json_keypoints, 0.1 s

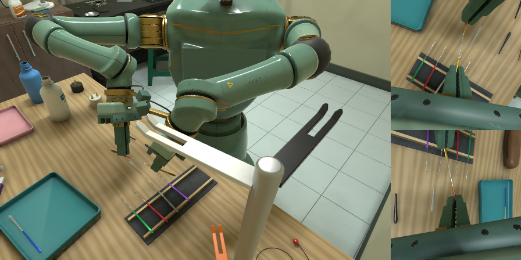R 550 -259 87, 54 5 -84, 80 -33 50, 4. L 596 -164 89, -3 -44 -90, -90 39 -17, 3. Camera 984 -57 534, -76 -3 -65, -4 100 0
{"right": {"points": [485.3, -264.6, 188.1, 540.6, -254.8, 81.4, 559.8, -262.8, 93.3]}, "left": {"points": [599.5, -111.1, 196.0, 585.8, -159.8, 86.6, 606.3, -168.7, 90.4]}}

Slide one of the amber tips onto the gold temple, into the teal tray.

{"right": {"points": [491.9, -249.8, 188.2, 548.9, -240.7, 82.5, 564.9, -247.3, 92.5]}, "left": {"points": [599.7, -111.0, 195.9, 587.2, -160.3, 86.8, 605.3, -168.1, 90.1]}}
